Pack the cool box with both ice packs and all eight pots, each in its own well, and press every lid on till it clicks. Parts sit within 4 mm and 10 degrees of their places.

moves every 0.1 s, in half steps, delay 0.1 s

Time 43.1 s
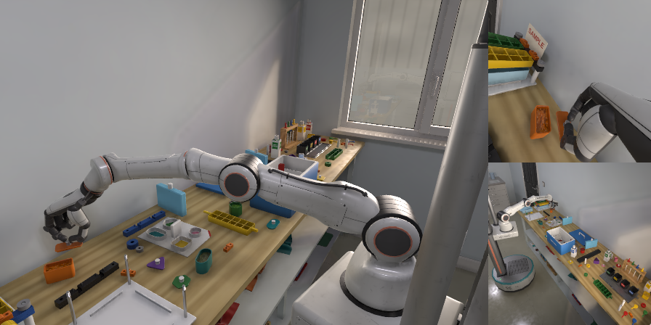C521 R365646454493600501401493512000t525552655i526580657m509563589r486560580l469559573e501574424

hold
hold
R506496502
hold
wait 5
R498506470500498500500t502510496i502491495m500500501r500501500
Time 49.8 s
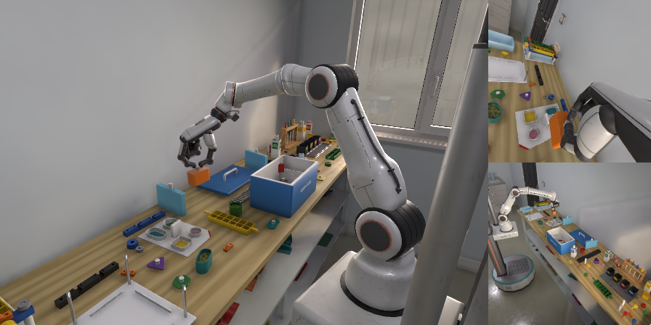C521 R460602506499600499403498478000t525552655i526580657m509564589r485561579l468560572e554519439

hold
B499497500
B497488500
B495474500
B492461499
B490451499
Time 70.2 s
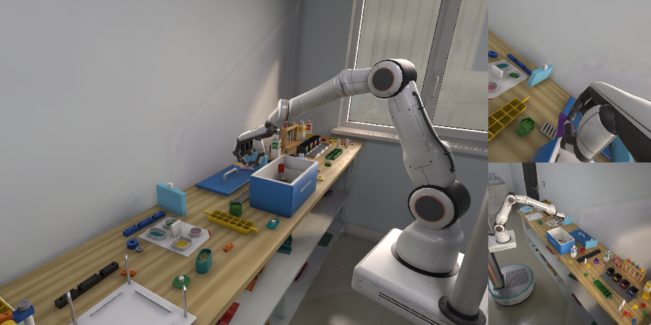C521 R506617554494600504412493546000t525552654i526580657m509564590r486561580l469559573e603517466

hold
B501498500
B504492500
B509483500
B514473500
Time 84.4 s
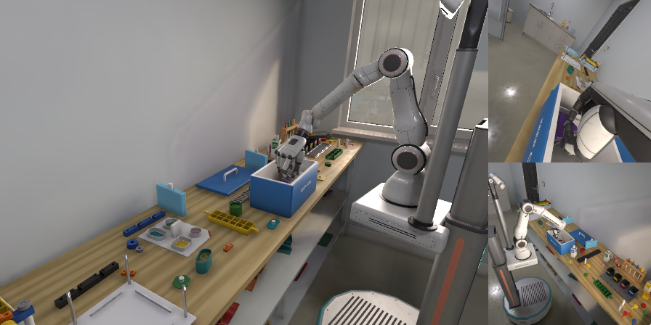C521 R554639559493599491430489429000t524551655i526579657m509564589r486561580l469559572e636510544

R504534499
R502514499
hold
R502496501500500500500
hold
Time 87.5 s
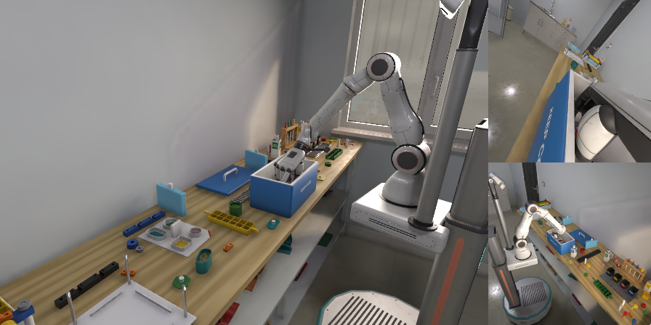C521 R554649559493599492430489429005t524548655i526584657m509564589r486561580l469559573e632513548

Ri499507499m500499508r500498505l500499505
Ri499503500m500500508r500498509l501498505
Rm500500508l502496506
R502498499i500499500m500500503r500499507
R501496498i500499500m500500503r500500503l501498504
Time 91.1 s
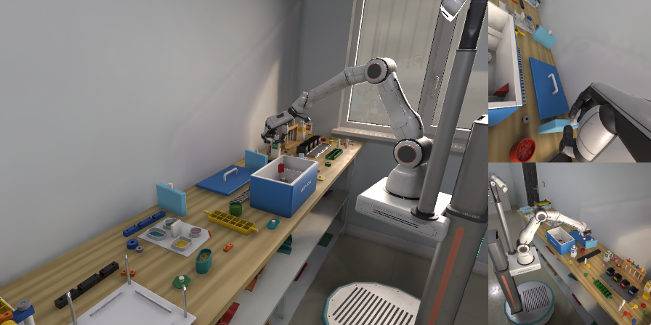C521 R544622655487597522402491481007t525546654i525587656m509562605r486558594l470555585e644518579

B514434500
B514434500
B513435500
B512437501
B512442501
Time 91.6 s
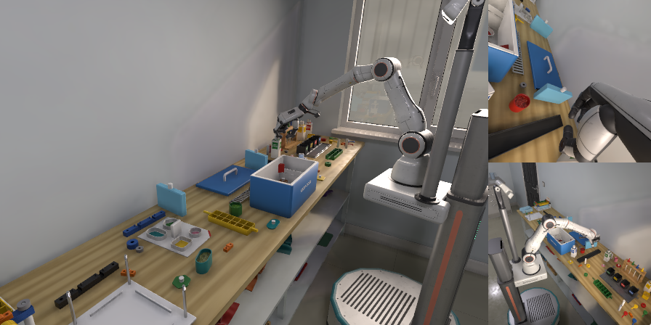C521 R565623688487597522402491481007t525546654i525587656m509562605r486558594l470555585e667518615

B511448500
B509456500
B507464500
B505474500
B503484500
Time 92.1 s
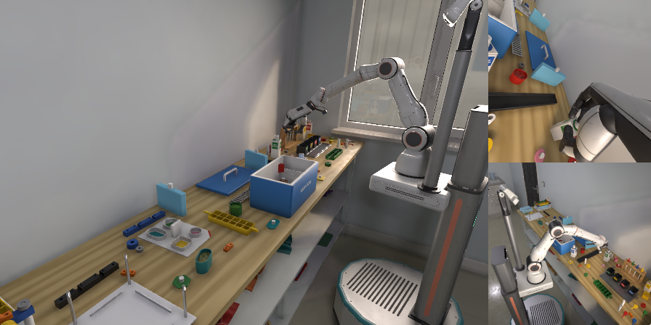C521 R579622709487597522402491481007t525546654i525587656m509562605r486558594l470555585e680518634

hold
hold
hold
hold
hold
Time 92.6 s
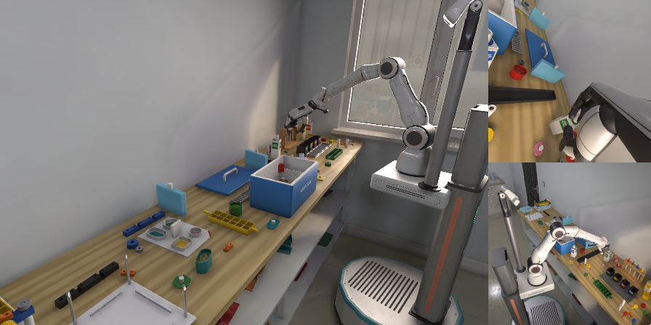C521 R580623710487597522402491481007t525546654i525587656m509562605r486558594l470555585e681518635

R495498524
R486498550502504501500
R476498578504512501500
R469498595508520500500
R466496605512526501500
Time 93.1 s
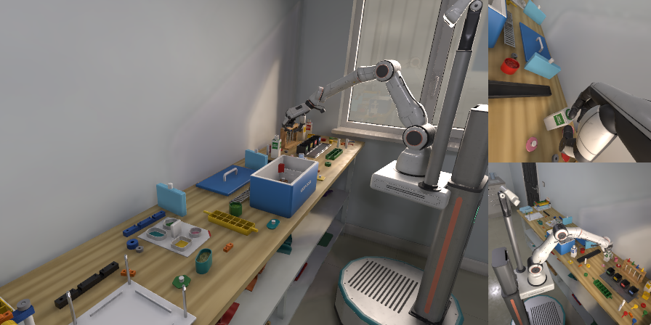C521 R577623720488596524401491485007t525546654i525587656m509562605r486558594l470555585e677522641

R464498606515530500500
R463506608516532500500
R462518606516532500500
R468536591516526500500
R474550572515522500500
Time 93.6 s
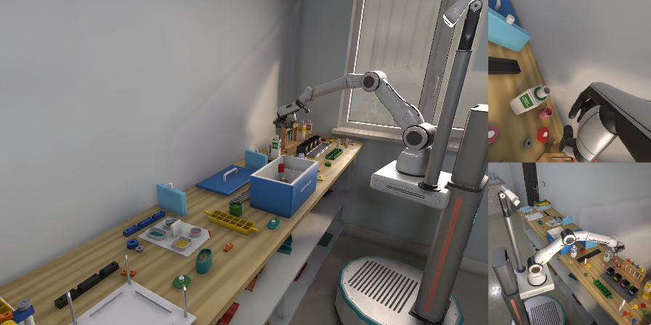C521 R568625750498594535401494511007t525546654i525587656m509562605r486558594l470555585e667537652

R484552543510514501500
R491544518
R498522506506500502500
R502506501
hold
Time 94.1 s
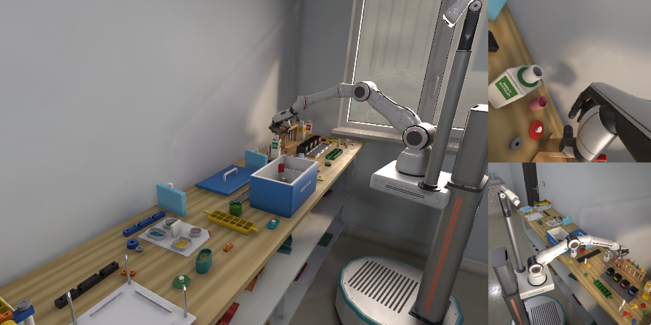C521 R564637761503591540402494521007t525546654i525587656m509562605r486558594l470555585e661548657

hold
hold
hold
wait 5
R503508497500512500500
R505518497500526500500
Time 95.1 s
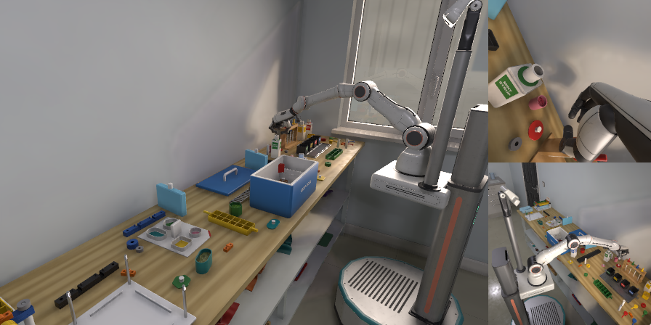C521 R565637761502591541402493521007t525546654i525587656m509562605r486558594l470555585e661548657

R505524497500530500500
R504526499502528501500
R506540500502528501500
R504550499502528501500
R502560499502522499500
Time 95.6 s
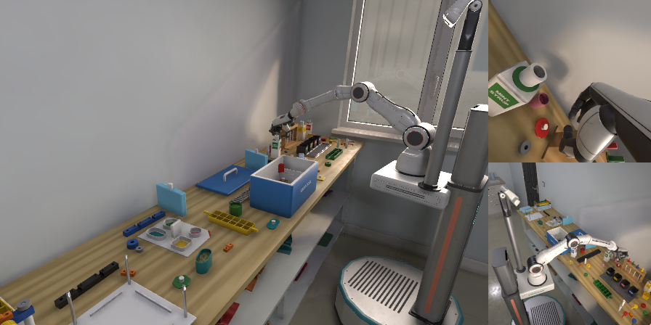C521 R567646761513592538412493547007t525546654i525587656m509562605r486558594l470555585e657551655

R501564498502512499500
R502562499
R502552501
R502534501
R502522499
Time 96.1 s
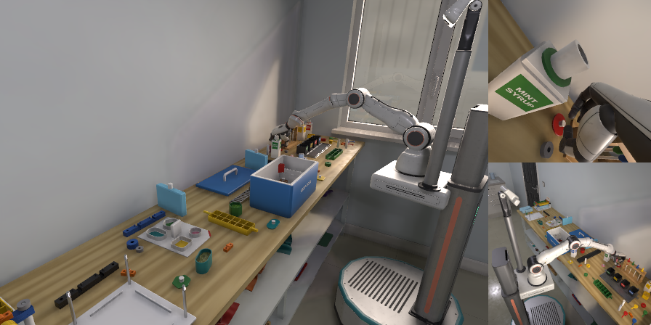C521 R567662761517591538416493554007t525546654i525587656m509562605r486558594l470555585e653559657

R502510499t500505500i500495500
hold
Ri500495500
Rt500502500i501495500
Rt500498500i500499500
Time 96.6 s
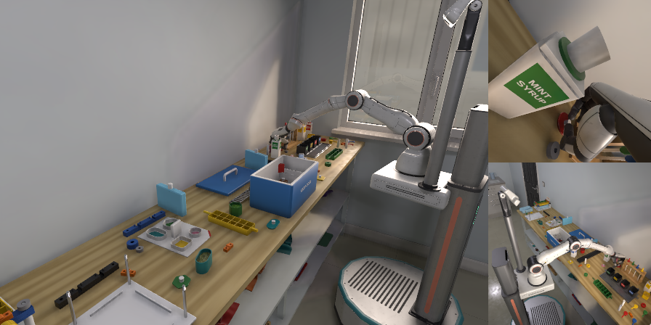C521 R567664761517591538416493554000t525551654i526583657m509562605r486558594l470555585e653560657

Rt500501499i500498498m500500498r500500498l500500498
R502496499i500498498m500499495r500500496l501500496
R502492499t500504499i500497499r500500496
R502484499t500503499m500500495r500500496l501501496
R502478499i500499500m500500495r500500496l500501496
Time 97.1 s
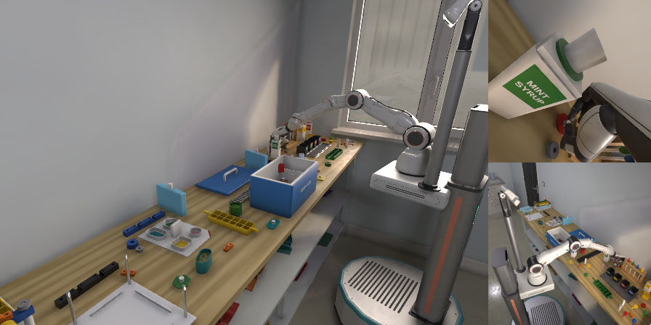C521 R567663761517591538416493554000t525552654i526581656m509561600r486557589l470556580e653559657

R502480499i500498500r500501496
R502488499m500501497l500501498
Rr500502498
Rt500502500i500497499
hold
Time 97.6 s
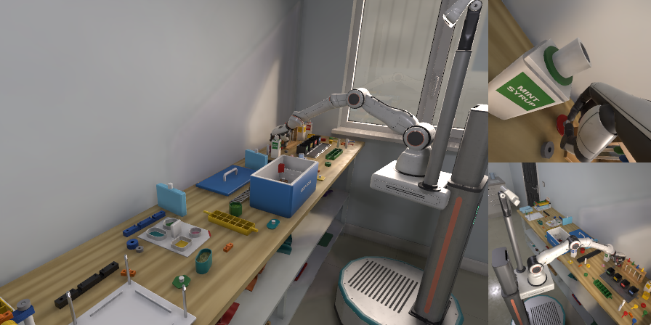C521 R567660761517591538416493554000t524552654i526581657m509562595r486559585l470557577e654558656

R502486499t501504499i501496498m500501499r499500499l500500499
R502462499500498500500t501505498i501495497m500501497r499501497l500501498
R502430499500492500500t501506498m500501496r499501496l500501497
R504406495498484501500m500501496
R503392488498478501500t501507497i501493497r500501498l500501498
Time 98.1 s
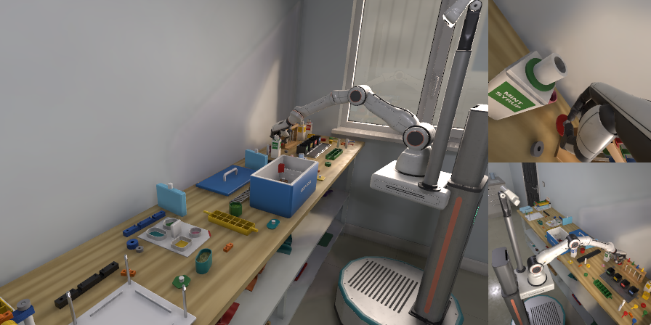C521 R567648760514591539413493548000t525552655i526580657m509564591r485560581l469558574e657551655

R503390476498472501500t501508496i502492496r500501498
R501394461496470501500t501510495i502490495m500500499
R495402438496466501500t501511495i502489494r500501499
R488418416496462501500
R485442398496458501500
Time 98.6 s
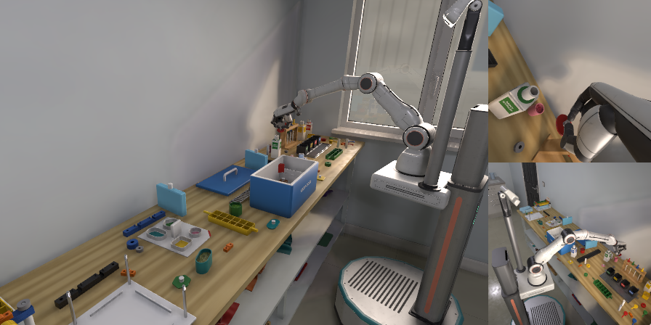C521 R565621747502592540402493521000t525552655i526580657m509564589r486561580l469559573e666534647

R484462387494458498500
R483482383494458498500
R483494383494456500500
R482500381494454500500
R483498383494456498500
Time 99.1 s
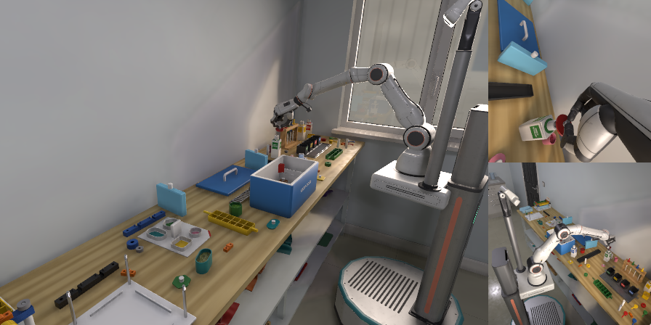C521 R558616717486592536402493481000t525552655i526580657m509564589r486561580l469559573e670524637

R481500382492456498500
R481500382492456498500
R481502382494456498500
R482504381494456498500
R481514382495458496500
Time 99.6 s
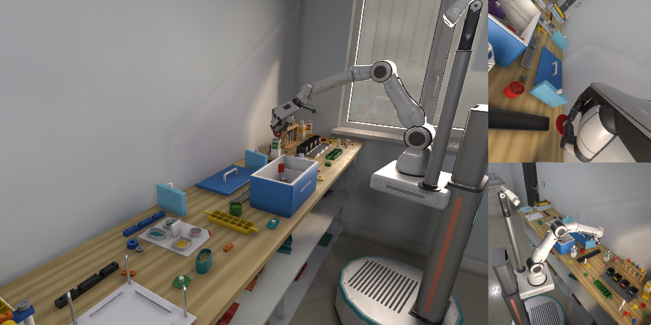C521 R552617685475593526417493444000t525552655i526580657m509564589r486561580l469559573e670521631

R483528385495460496500
R484554396495462496500
R486574411494464498500
R489592435496468499500
R494594461496476499500
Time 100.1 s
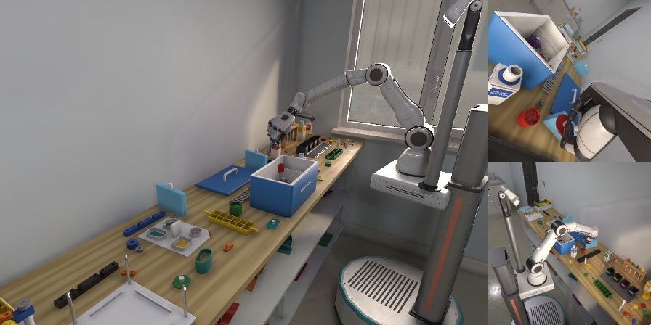C521 R546632659471594515440494420000t525552655i526580657m509564589r486561580l469559573e661527630

R500580479496484499500
R502558492t502512494
R502526499
R504508499t502510495i502491495l501500499
R504496499500500500500t502509496i502492495
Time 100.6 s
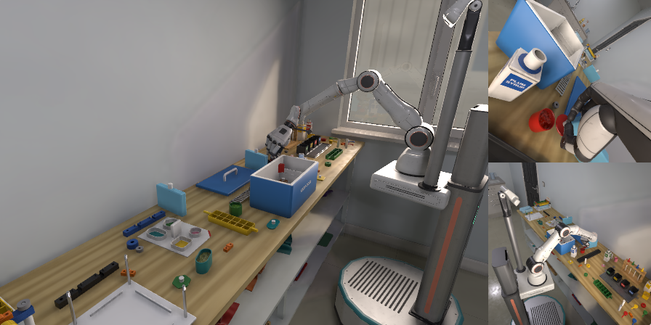C521 R546646656470595511446493416000t525552655i526580657m509564589r486561580l469559573e655533633

Rt501505497i501495497m500500499r500501499
hold
R502498501
hold
hold
hold
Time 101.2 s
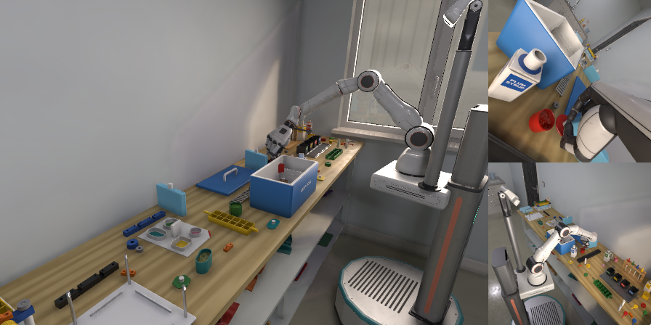C521 R546646656470595511446493416000t525552654i526580657m509564588r486562579l469559572e655533633

R517506490498500499500
R532516482497500497500
R535520479497500497500
R528520483497500497500m500500501r499500500
R517518490
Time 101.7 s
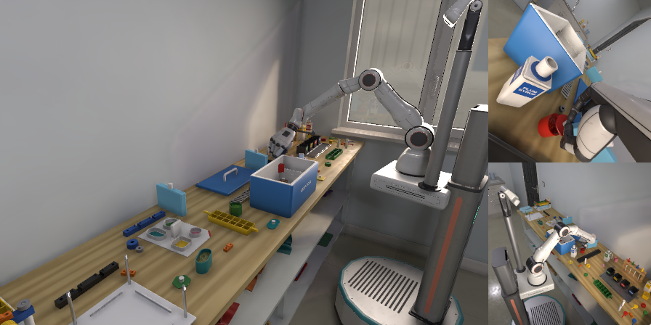C521 R552650652472596509446492416000t525552654i526580657m509564588r486562579l469559572e657531632

R509518496
R505516497
R504512499
hold
R504508499t501507498i501494498
Rt501508497i501493497
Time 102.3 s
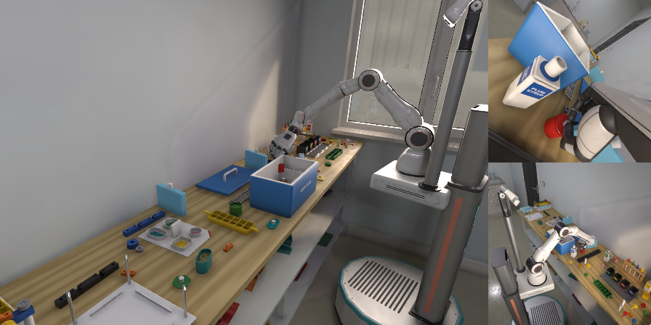C521 R553653652472596509446492416000t525552654i526580656m509564589r485561579l469559572e656532632

Rt501510496i501492496
R502510499t501512495i502489495l500500501
R502518499t502516493i503486493
R504526499
R504530499t501516493i503485492l501500500
R504534499
R505536497
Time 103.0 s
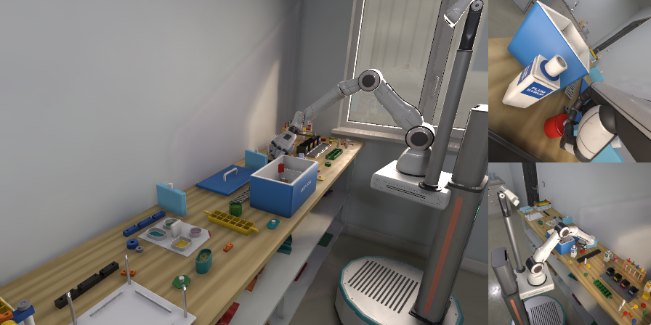C521 R553653652472596509445492417000t525552653i527581655m509564589r485561579l468559572e656532633

hold
hold
R505520497t501513496i502487495
R505506497t500511497i501489497
R505492497t500509497i501490497
R502480501500500500500t500508497i501491497
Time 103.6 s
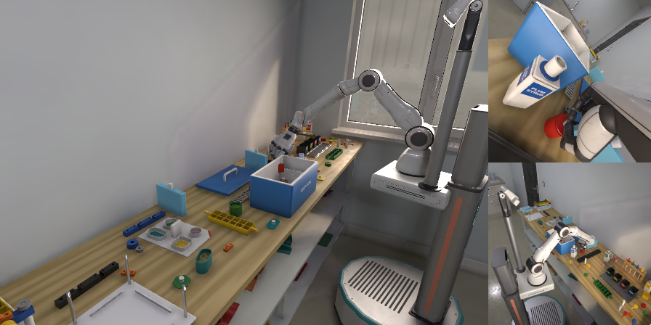C521 R553652651473596509446492416000t525552654i526580656m509564589r485561579l468559572e656532632

R484470512501500502500t500506497i501493497
R468466524503500503500t501504498i501496498
R468474524503500503500t501503499i501497499m500500501r500499501l501500501
R474482520503500505500m500499502r500499502l501499502
R486488513i500497498m500499503
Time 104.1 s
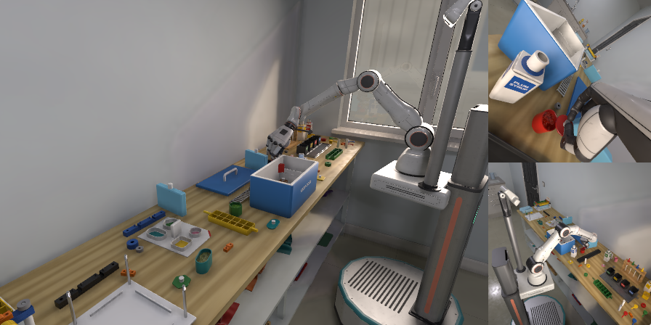C521 R546646656471595511446493416000t525552655i526580657m509564590r485561581l469559573e655534633

Rr500499502l501499502
Rm500500502
Rm500500502r500499502
Rt500502499l501500501
hold
hold
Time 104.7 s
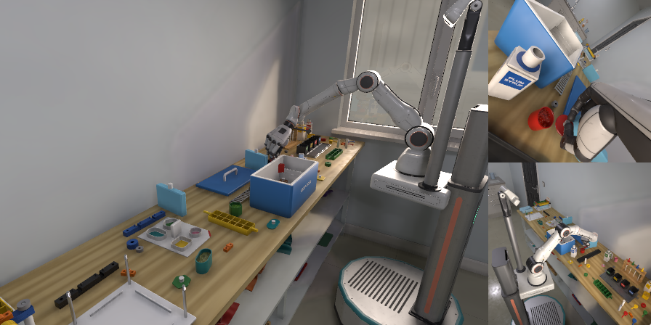C521 R545646657470595511446493416000t525552655i526580656m509563594r486559584l469558576e655534633

hold
R504496501499510496500t500505498i501496498
R505496504496520493500i501495498m500501498r500501498l500501498
R507496506491526489500t500506497m500501497r500501497
R507498510489530487500t500507497i501493497m500501497r500501497l500501498
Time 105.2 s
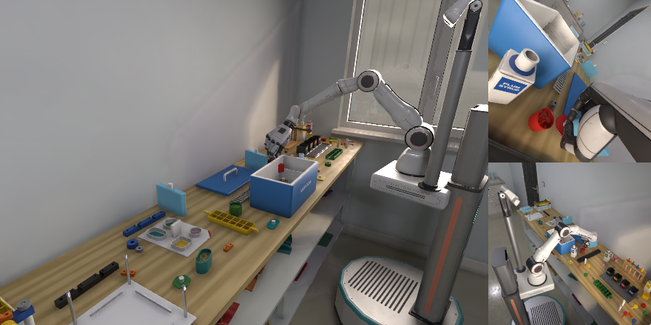C521 R546646658477597511435493424000t525552655i526580657m509564592r486560582l469559574e655533633

R507498510489532487500t501508496i502492496m500500498r500501498l500500498
R508496508489534489500t501509495i502491495r500501498
R510496509488534490500t502511495i502490494m500500499l501500499
R509498511488532490500t502512494i502489493
R509500511488528492500
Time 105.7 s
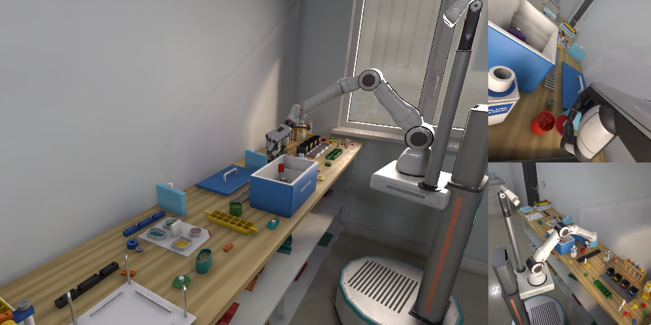C521 R549646660491599504415494448000t525552655i526580657m509564590r486561580l469559572e657531632

R508498508489526495500t501512494i502489494
R507496506493520496500
R505496504495512496500
hold
Rt501508496i501492496m500500499
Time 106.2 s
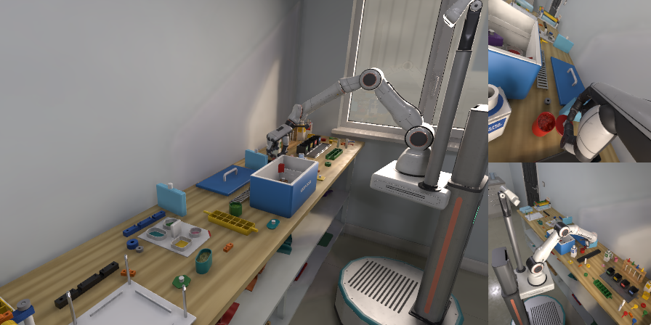C521 R550646661495600498407495463000t525552654i527580657m509564589r486561580l469559572e658531632

Rt500505497i500495497l500501500
hold
hold
hold
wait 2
R510506480499502502500
